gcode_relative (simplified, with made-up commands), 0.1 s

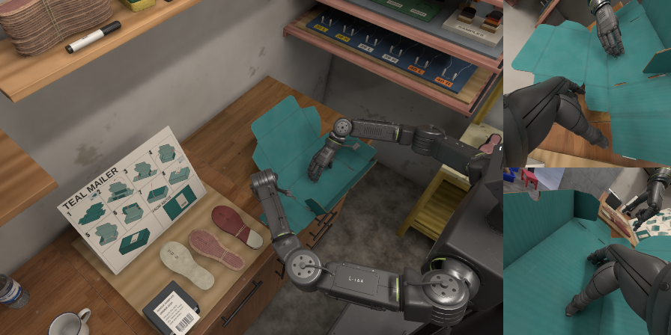R 562 -152 922, -7 6 -100, 9 99 5, 81, tips 13 -11 103, 18 89 104, 3 90 105, -11 90 102, -24 88 86. L 629 96 1005, -3 4 -100, -47 88 5, 61, tips 13 11 103, 13 -89 104, 5 -37 62, -8 -34 55, -18 -33 50. Base. Camera 221 696 2082, 39 -47 -79, -76 -65 1

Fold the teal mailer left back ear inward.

T1 G91 G1 X0.0 Y0.0 Z0.0 A0.0 B0.0 C0.0 S73.3
T1 M100 (middle) 0.3 -1.0 -0.1
T2 G91 G1 X7.5 Y0.4 Z-11.6 A0.0 B0.0 C0.2 S60.9
